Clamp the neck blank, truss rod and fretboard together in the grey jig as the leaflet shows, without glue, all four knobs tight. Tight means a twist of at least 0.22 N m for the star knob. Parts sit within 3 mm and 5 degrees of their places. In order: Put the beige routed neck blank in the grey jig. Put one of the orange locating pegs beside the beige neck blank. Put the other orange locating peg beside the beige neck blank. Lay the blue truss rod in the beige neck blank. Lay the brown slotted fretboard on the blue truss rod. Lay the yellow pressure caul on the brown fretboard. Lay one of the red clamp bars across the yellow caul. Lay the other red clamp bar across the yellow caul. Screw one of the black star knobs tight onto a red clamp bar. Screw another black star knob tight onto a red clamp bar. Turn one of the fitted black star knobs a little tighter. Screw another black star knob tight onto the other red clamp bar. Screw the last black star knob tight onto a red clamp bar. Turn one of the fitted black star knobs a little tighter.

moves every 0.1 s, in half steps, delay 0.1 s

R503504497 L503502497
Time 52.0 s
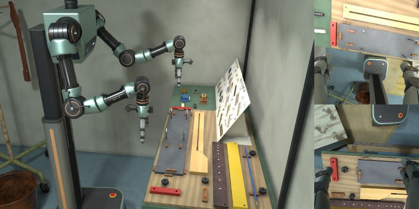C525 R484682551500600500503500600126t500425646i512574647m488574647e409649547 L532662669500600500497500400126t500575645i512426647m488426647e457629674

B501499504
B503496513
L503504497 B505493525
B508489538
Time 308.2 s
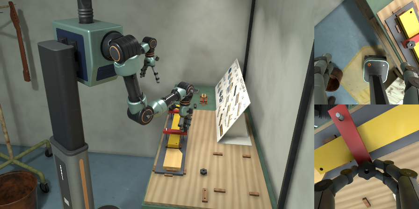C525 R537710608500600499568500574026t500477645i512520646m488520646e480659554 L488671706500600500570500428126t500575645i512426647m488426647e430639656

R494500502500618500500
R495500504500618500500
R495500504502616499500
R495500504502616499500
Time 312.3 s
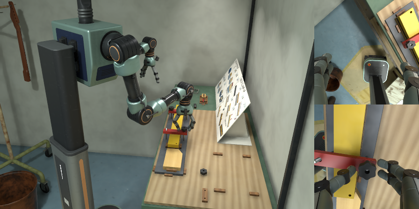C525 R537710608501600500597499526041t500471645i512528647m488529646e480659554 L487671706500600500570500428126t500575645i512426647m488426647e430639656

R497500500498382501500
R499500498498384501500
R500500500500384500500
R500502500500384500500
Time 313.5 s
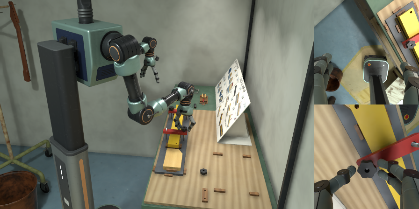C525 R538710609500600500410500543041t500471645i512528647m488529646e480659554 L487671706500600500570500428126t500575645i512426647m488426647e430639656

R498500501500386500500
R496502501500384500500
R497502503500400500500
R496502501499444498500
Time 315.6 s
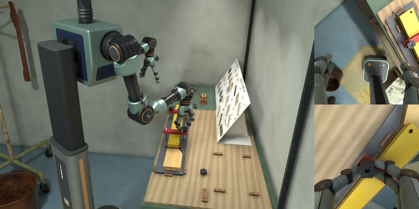C525 R537710609500600500413500450026t500478645i512522646m488521646e480659554 L487671706500600500570500428126t500575645i512426647m488426647e430639656

R499500498500582500500
R499500498499608498500
R499500498499616498500
R497500497502616499500t500514495i500487496m500489497
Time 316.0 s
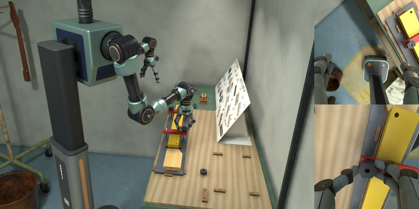C525 R538710609500600499400500508026t500478645i512522646m488521646e481659554 L487671706500600500570500428126t500575645i512426647m488426647e430639656

R497500497502616499500t500516494i500485495m500487496
R496500498500618500500i500486496m500488497
R496500498500616500500t500517493i500485495m500487495
R495500497500618500500t500519492i500483494m500485495
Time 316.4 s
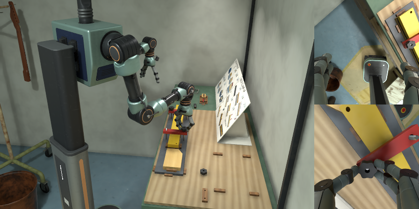C525 R538710608500600500440500580026t500478645i512522646m488521646e481659553 L487671706500600500570500428126t500575645i512426647m488426647e430639656

R493500498500618500500
R493500498500618500500
R493500498499616498500
R493500501499618498500
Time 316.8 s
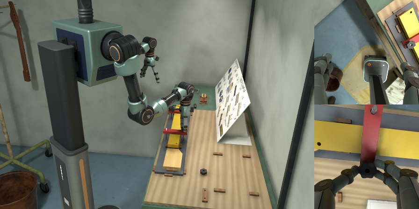C525 R538710608500600500510500600026t500478644i512522646m488521646e480659553 L488672706500600500570500428126t500575645i512426647m488426647e430639656

R493500501500618500500
R493500501502614499500
R494500502500616500500
R494500502500616500500
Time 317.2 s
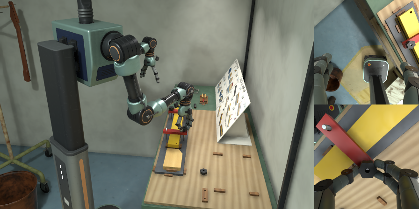C525 R537710608501600500581500558026t500478644i512522646m488521646e480659553 L488671706500600500570500428126t500575645i512426647m488426647e430639656

R494500502500618500500
R495500504502616499500
R495500504500616500500
R495500504500616500500
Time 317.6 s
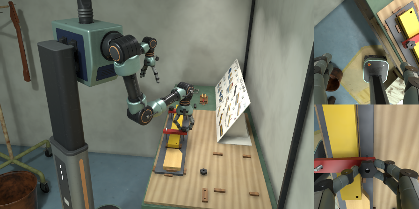C525 R537710608500600500597500477026t500478644i512522646m488521646e479659554 L487671706500600500570500428126t500575645i512426647m488426647e430639656

R498500504500618500500
R498500504502616499500
R498500504502616499500
R500500503502618499500
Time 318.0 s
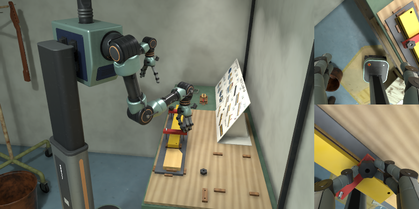C525 R537710609500600500548500412026t500478644i512522646m488521646e480659554 L487671706500600500570500428126t500575645i512426647m488426647e430639656

R500500503500618500500
R501500502500618500500
R500500500500590500500
R498500501500546500500
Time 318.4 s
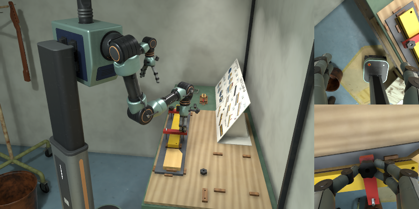C525 R537710609500600500457500410026t500478644i512522646m488521646e480659554 L487671706500600500570500428126t500575645i512426647m488426647e430639656

R498500501t500516494i500485495m500487496
Rt500512496i500488496m500490497
hold
Rt500507498i500494498m500495498
R498500501500498497500t500501500i500499500m500499500
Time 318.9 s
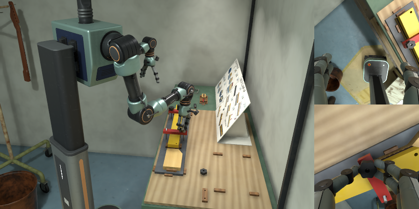C525 R537710609500600500447499415026t500478645i512522646m488521646e480659554 L487671706500600500570500428126t500575645i512426647m488426647e430639656

R497502500500496497500t500499500i500501500m500501500
R497502500500492500500t500497500i500502500m500502500
R497502500500466500500t500497500i500503500m500503500
R499502498500426500500t500495500i500505500m500506500
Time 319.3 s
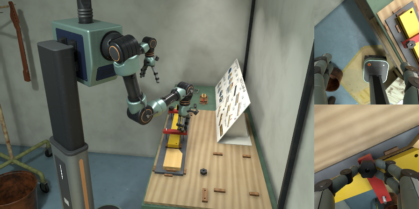C525 R537710609501600500450500414030t500476645i512524647m488523646e480659554 L487671706500600500570500428126t500575645i512426647m488426647e430639656

R497502500498396501500
R497500500498386501500i500502500m500503500
R496500501500386500500
R496502498500382500500
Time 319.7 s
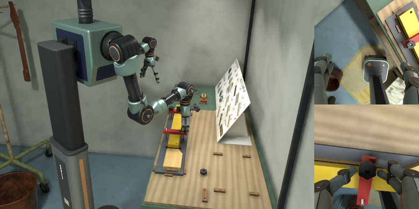C525 R537710609500600499513499401040t500471645i512528647m488528647e480659554 L487671706500600500570500428126t500575645i512426647m488426647e430639656

R496502498500384500500
R497500500500382500500
R497500500500384500500
R497500500500384500500
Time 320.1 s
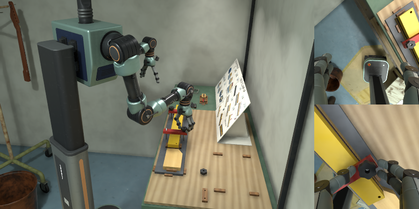C525 R537710608500600500588500453040t500471645i512528647m488528647e480659554 L487671706500600500570500428126t500575645i512426647m488426647e430639656

R497502500500382500500
R497502500500386500500
R499500498498386501500
R499500498500386500500
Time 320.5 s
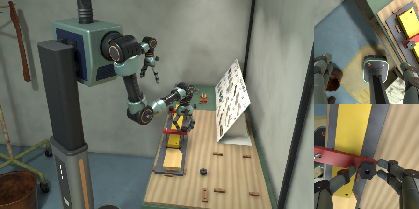C525 R537711608500600500597500525040t500471645i512528647m488528647e480659553 L487671706500600500570500428126t500575645i512426647m488426647e430639656

R499500498500384500500
R497502500500384500500
R498500501500386500500
R498500501500386500500
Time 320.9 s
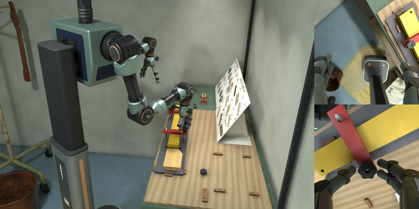C525 R537710608500600500537500593040t500471645i512528647m488528647e480659553 L487671706500600500570500428126t500575645i512426647m488426647e430639656

R500500500500382500500
R498502501500386500500
R498502501499386498500
R498500501499386498500
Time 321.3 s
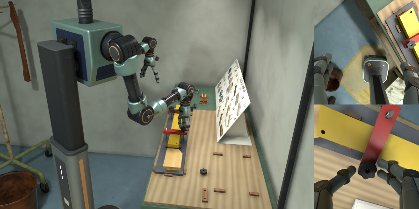C525 R537710608500600500464500593040t500471645i512528647m488528647e480659553 L487671706500600500570500428126t500575645i512426647m488426647e430639656

R498500501500386500500
R498500501498384501500
R498502501500384500500
R497502503500382500500
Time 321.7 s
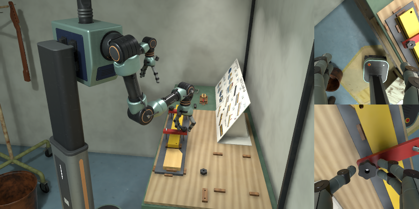C525 R538710608500600500404500527040t500471645i512528647m488528647e480659554 L487671706500600500570500428126t500575645i512426647m488426647e430639656

R496502501500384500500
R496500501500398500500
R497500500500438500500
R497500500499478498500
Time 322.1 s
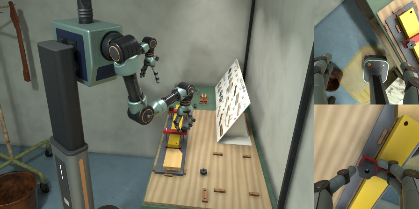C525 R537710609500600500409500458040t500471645i512528647m488528647e480659554 L487671706500600500570500428126t500575645i512426647m488426647e430639656

hold
hold
Rt500504500i500495500m500495500
hold
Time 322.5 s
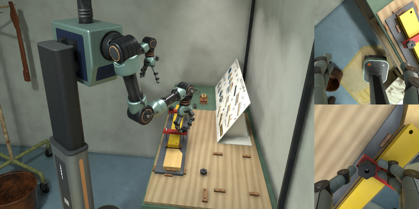C525 R537710608501600500414500449038t500472645i512527647m488527647e480659554 L487671706500600500570500428126t500575645i512426647m488426647e430639656

Rt500504500i500495500m500495500
Rt500504500i500495500m500495500
Rt500504500i500495500m500495500
Rt500499500i500495500m500495500
Rt500505499i500496499m500496499
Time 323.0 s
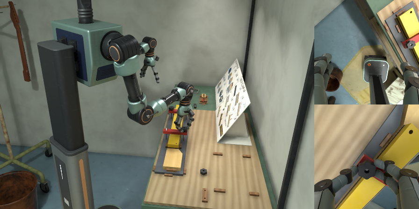C525 R537710608500600499414500449029t500475645i512521647m488521647e480659554 L487671706500600500570500428126t500575645i512426647m488426647e430639656

Rt500514495i500490496m500491496
Rt500522492i500485494m500486494
Ri500485494m500485494
R498500501500514500500t500521492i500484495m500485495
R497500500500556500500
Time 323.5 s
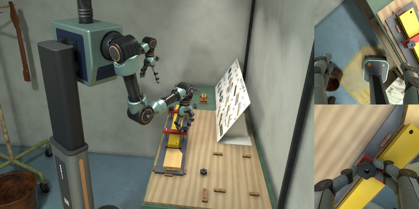C525 R537710608500600499412500452025t500477645i512520646m488520646e480659554 L487671706500600500570500428126t500575645i512426647m488426647e430639656

R499500498500596500500
R499500498502614499500i500484494m500484495
R496500498502618499500
R496502498500618500500
